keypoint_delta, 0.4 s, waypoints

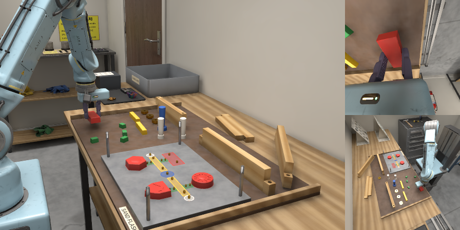R -297 388 1147, 0 100 0, -88 0 -47, 33. Base. Camera 445, 0 32 95, 100 -1 0

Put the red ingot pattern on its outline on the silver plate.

R602483400492501496506501505
